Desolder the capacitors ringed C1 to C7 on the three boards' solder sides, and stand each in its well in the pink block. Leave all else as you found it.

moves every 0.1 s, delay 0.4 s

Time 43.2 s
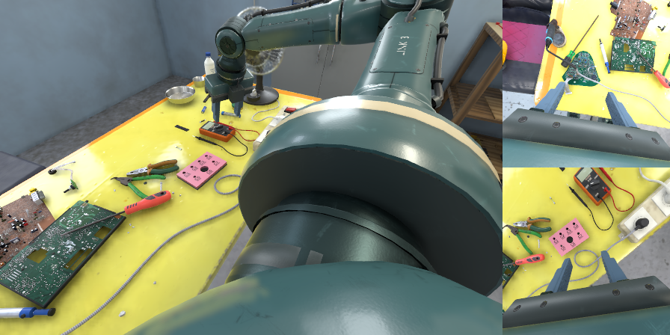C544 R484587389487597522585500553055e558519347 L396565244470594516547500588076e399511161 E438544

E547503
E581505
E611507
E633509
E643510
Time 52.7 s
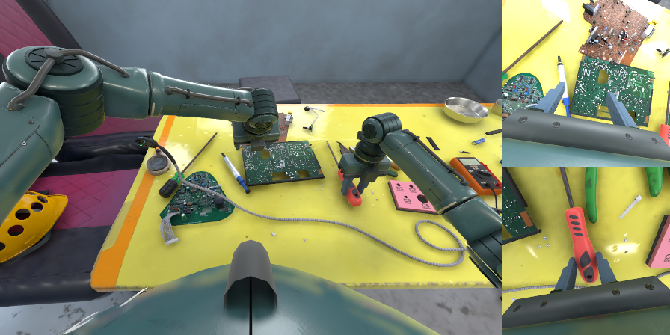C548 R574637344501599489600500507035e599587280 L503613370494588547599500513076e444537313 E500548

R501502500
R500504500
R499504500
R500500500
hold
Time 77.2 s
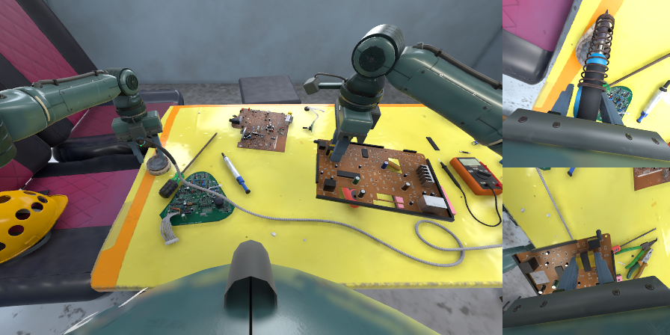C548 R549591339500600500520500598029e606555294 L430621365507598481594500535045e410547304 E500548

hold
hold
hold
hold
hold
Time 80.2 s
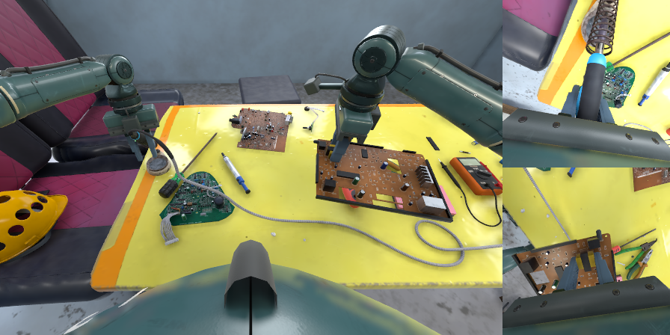C548 R549591339499600501520499598029e606555294 L433609355509596475594501535026e402542300 E500548

L520480483500503500500
L531486491500505500500
L542493499501507500500
L549497504502508500500
L551499507502509500500e535498523
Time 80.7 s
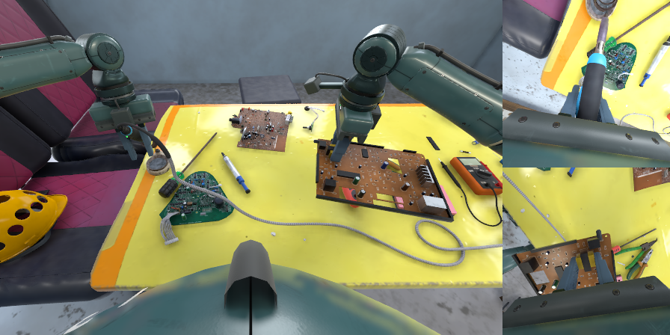C548 R549591339499600501520499598029e606555294 L440595343509597476594500534026e393534294 E500548

L552500508502509500500e540497523
L552500508502509500500e541499520
L550500509502509500500e542501517
L545500508503508500500e540500514
L533500506502505500500e531499509
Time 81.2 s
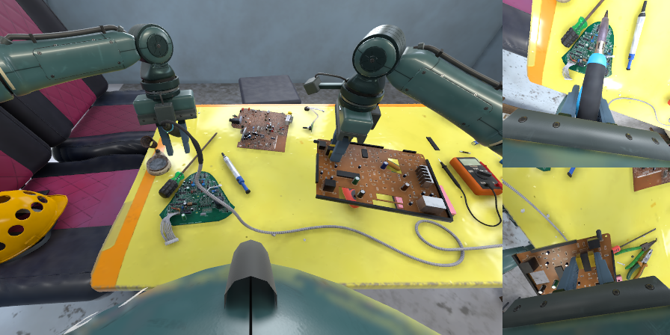C548 R549591339499600501520499598029e606555294 L466593344504597477598500519026e410532304 E500548

L522499504501503500500
L510499502501502500500
L503500500
L500500500
hold
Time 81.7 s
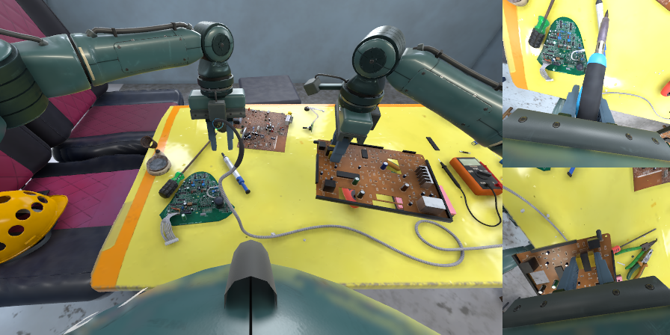C548 R549592339499600501520499598029e606555294 L487593347501598479600500506026e428533311 E500548

hold
hold
hold
hold
hold
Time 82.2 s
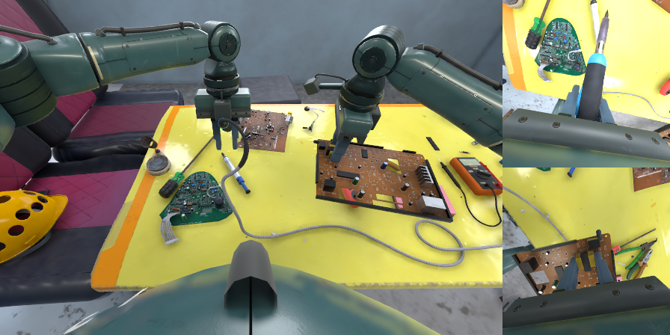C548 R549591339499600501520499598029e606555294 L488593347501598480600500505026e429533311 E500548

L500493499502502499500
L499485498503504499500
L497473496506508499500
L496464495508511498500
L496457495509513497500
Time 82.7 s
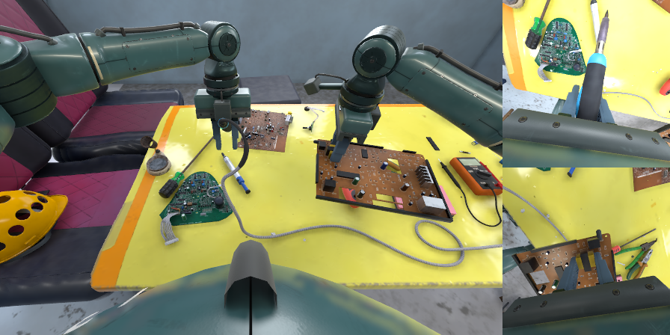C548 R549591339499600501520499598029e606555294 L488592347501598481600500504026e428532311 E500548

L496454495510514498500e486475491
L495455494510514498500e485475489
L493456491510514498500e483478488
L491458488510515497500e479482486
L490459485510515497500
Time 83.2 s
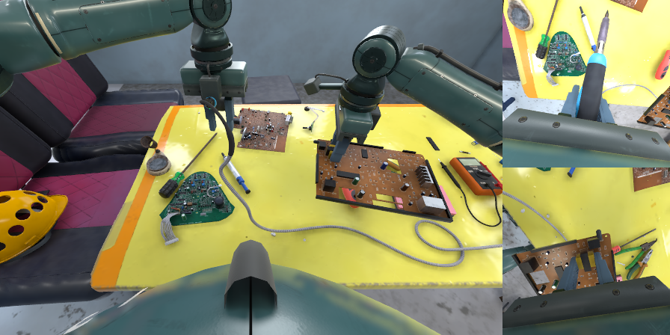C548 R549591339499600501520499598029e606555294 L486575345502600494599497486026e422525308 E500548

L490462485509514498500
L491466486508512498500
L493474489506509499500
L495483493504506499500
L498492497
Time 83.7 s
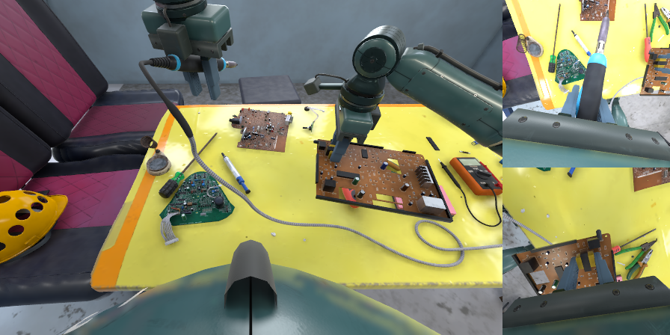C548 R549591339499600501520499598029e606555294 L481550339509599514590498457026e410512300 E500548

L499498499500501500500
L500500500
hold
hold
hold
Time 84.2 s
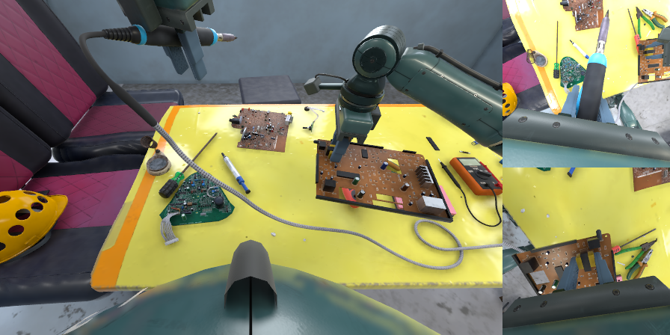C548 R549591339499600501520499598029e606555294 L479542335512597519586500449026e406510297 E500548

hold
hold
hold
hold
hold
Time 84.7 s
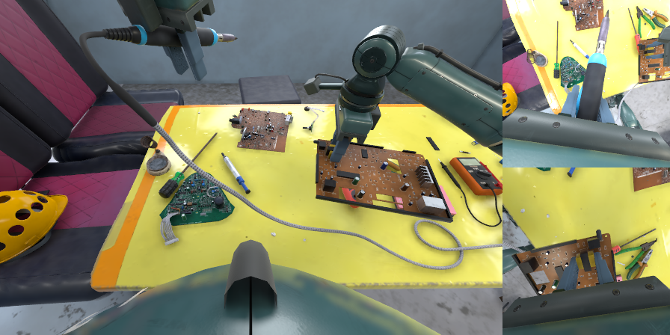C548 R549591339499600501520499598029e606555294 L479542336512597519586500449026e406510297 E500548

hold
B500499501
B498496502
B497493504
B496490507
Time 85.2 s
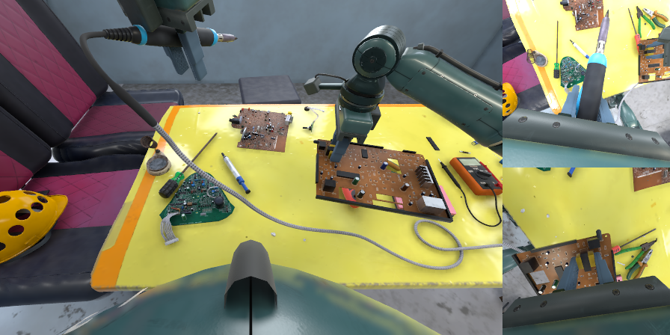C548 R549591339499600501520499598029e606555294 L479542336512597519586500449026e406510297 E500548

B495488509
B493485511
B492482512
B491479514
B490476516
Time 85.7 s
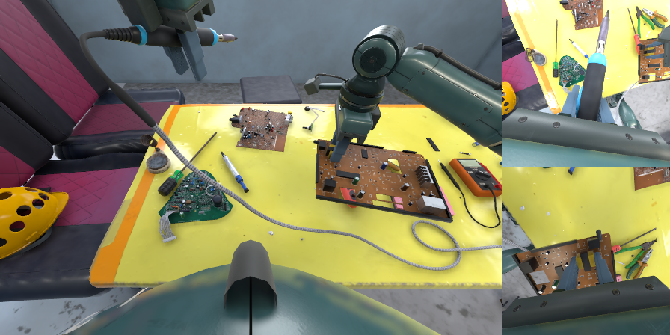C548 R549592339499600501520499598029e607556294 L480543335512597519586500449026e406510296 E500548

B489474518
B488472519
B488470520
B487467521
B486466523
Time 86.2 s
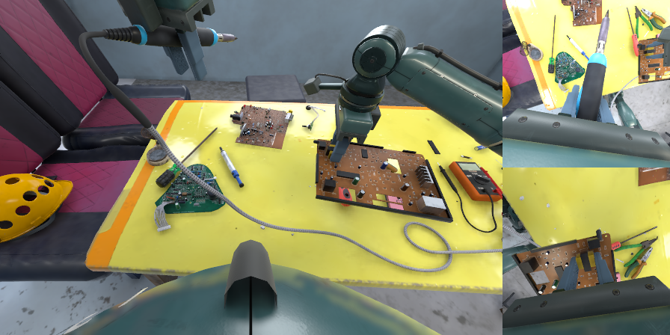C548 R548590340499600501518499598029e607554296 L479541334511597520587500451026e406509293 E500548

B485465524
B485463525
B485462525
B484461526
B484461527
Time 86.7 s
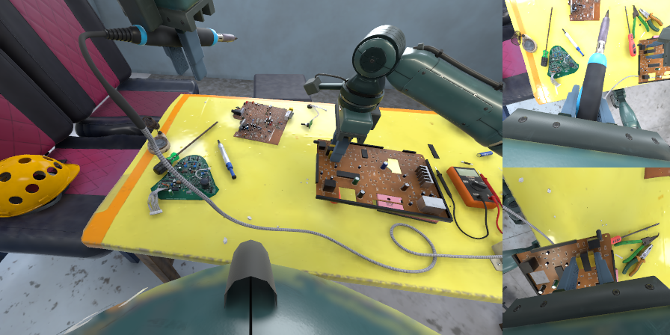C548 R548590340499600501519499598029e607554296 L479541335512597520586500450026e406509295 E500548

B484460527
B483460527
B483460526
B484460527
B484461527
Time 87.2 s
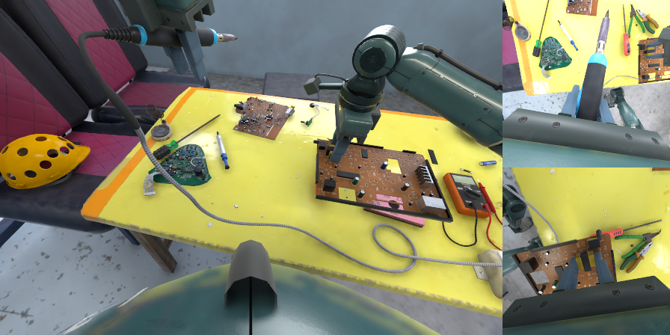C548 R551593337499600501518499598029e609556293 L481544332511597520587500451026e409511291 E500548

B484462526
B485463525
B485464524
B486465524
B486466522
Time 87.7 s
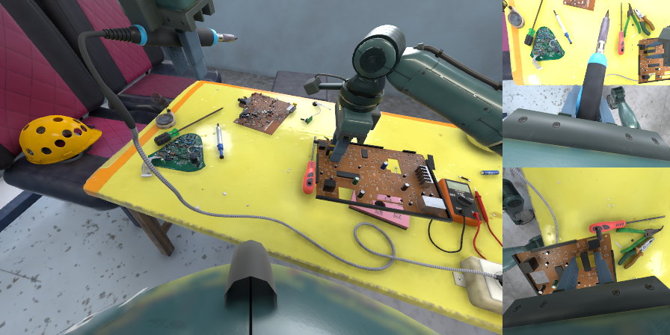C549 R549593339499600501520499598029e607557294 L480544335512597519586500449026e407512295 E500548

B487468521
B488471520
B489474518
B490476516
B490477515
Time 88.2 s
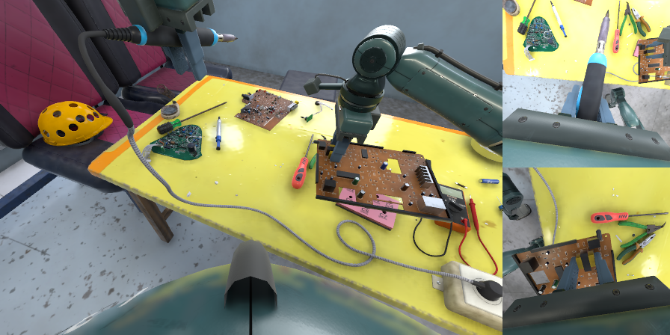C548 R547594338499600501519499598029e605558293 L478545333512597519586500449026e405513294 E500548

B491480514
B493483512
B495486509
B495489507
B496492506
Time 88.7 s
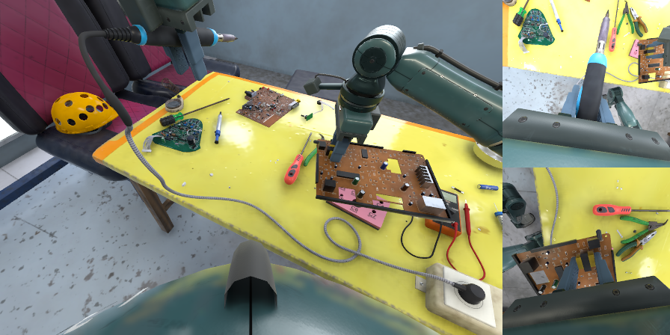C548 R545591336499600501518499598029e603555292 L476542330511597520587500450026e403509290 E500548

B498495504
hold
hold
hold
hold
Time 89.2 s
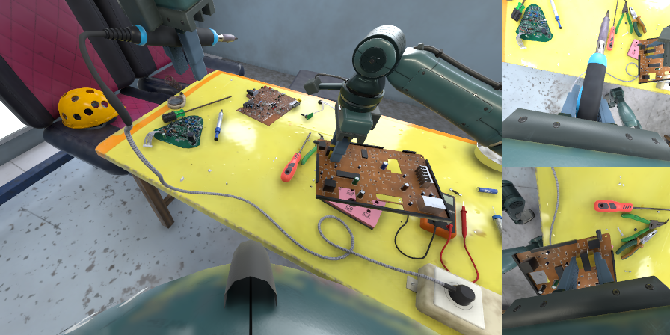C548 R546590338499600501521499598029e603554292 L477541334512597519585500448026e403509296 E500548

hold
R500500500500500500500 E495498
E479493
E462488
E458487
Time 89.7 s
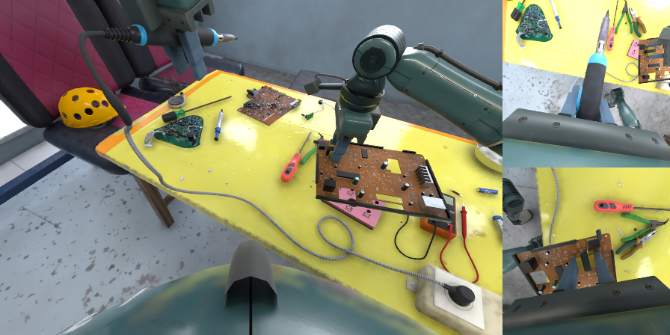C548 R546590338499600501521499598029e603554292 L477541335512597519585500448026e403509296 E500548

hold
hold
hold
hold
hold
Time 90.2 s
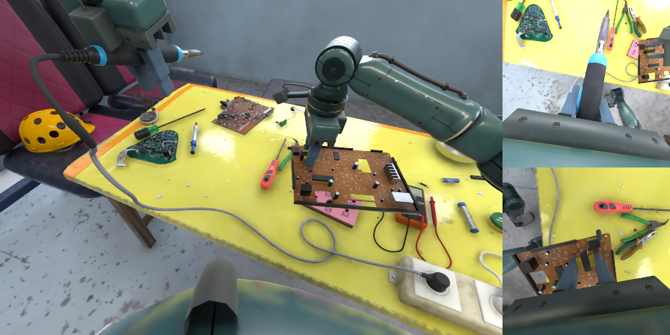C546 R533588343498600501508499600029e596552304 L464539331509597521591500459026e396507283 E491545

hold
hold
L493500497
L484501493500501500500
L470502488500502500500
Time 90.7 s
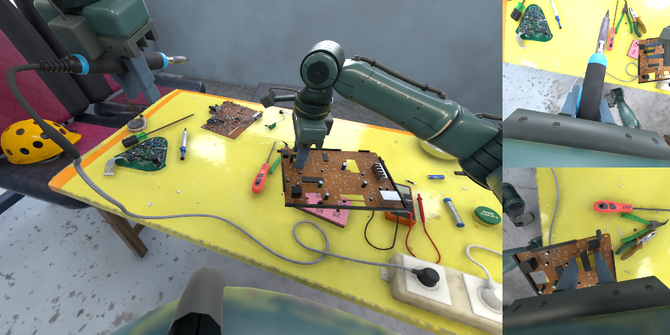C544 R528592347498600501503499600029e593556312 L461542331508597521593500464026e395510281 E490545

L459503483500502500500
L453503480500502500500
L450503479500503500500e468514461
L449504479500503500500e472514459
L449504479500503500500e476515459
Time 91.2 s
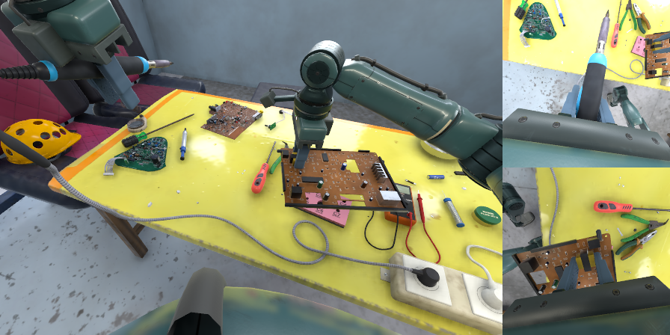C544 R528592347498600501503499600029e593556312 L449543327509597521592500462026e386514273 E490545

L450504479499503500500e479516459
L450504480499503500500
L450504480500503500500
L452506480500503500500
L464514483500504500500
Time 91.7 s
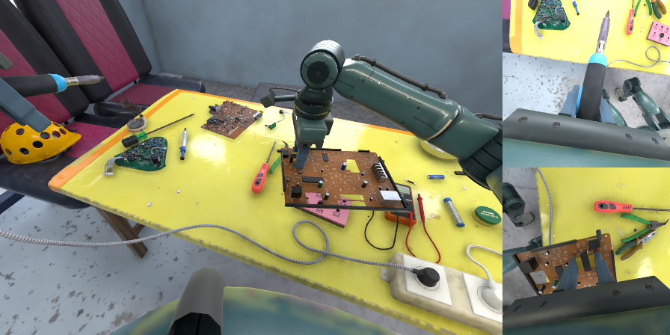C544 R528592347498600501503499600029e593556312 L424545317511597522590500457026e373521255 E490545

L477523488501505500500
L494536493501507500500
L507546496501508500500
L514551498501508499500
L516550499502508498500
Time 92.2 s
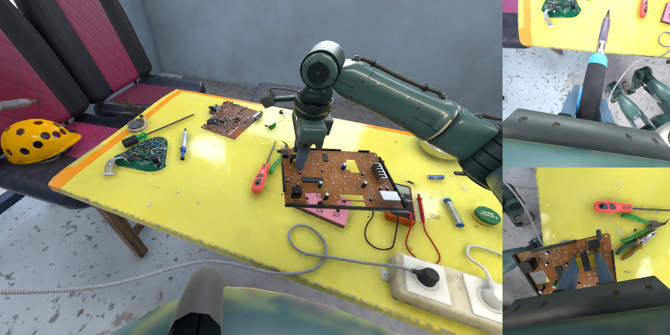C545 R527589344498600501503499600029e592552309 L398549304513597522587500450026e364528229 E490545

L516551499502509499500
L516551499502509499500
L517552500501509498500
L517552500501509498500
L517551500502509499500
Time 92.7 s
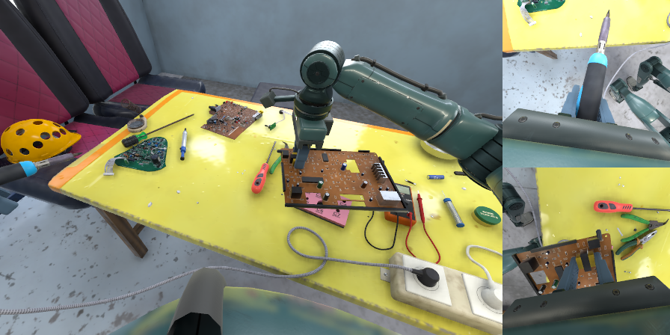C544 R528592347498600501503499600029e593556312 L406579305518596522578500437026e365537225 E490545

L517549500502509499500e499505514
L518548499502512497500
L517545499503514496500
L518544496503515495500
L519542496503517495500
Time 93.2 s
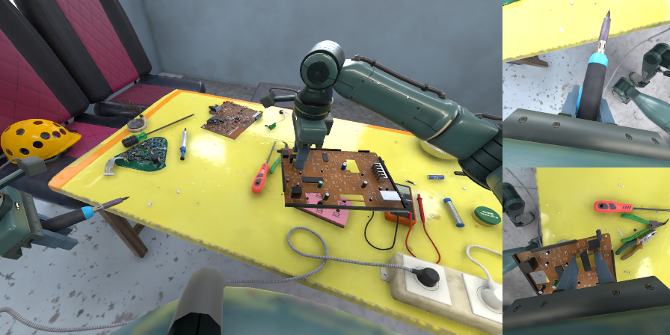C544 R528592347498600501503499600029e593556312 L415608305524595520566499425026e365541229 E490545

L520541497502517494500
L521541497502517494500
L522540497503517494500
L521539497504515493500
L518536498504510490500e509521516
